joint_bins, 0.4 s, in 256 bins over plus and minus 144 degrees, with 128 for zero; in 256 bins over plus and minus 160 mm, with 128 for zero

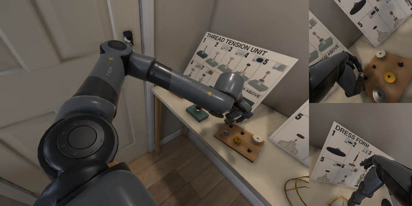R joints 95 67 -66 94 -108 95 -107, 593 -162 227, 0 0 -100, 88 -48 0, 96, tips 17 -13 122, 29 106 123, 6 107 125, -18 107 121. L joints 77 71 -84 120 56 -52 63, 588 116 39, -1 -1 -100, -95 31 1, 4, tips 17 -32 107, 25 -59 109, 6 -45 64, -13 -42 57. Torso joints 470. Camera 106 63 471, 49 55 -67, 75 -66 0

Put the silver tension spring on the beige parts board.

128 128 128 128 128 128 128 255 128 128 128 128 128 128 128 128 128 128 128 128 128 128 128 128 127 128 128 1 128 128 128 128 128 128 128 128 128 128 128 128 128
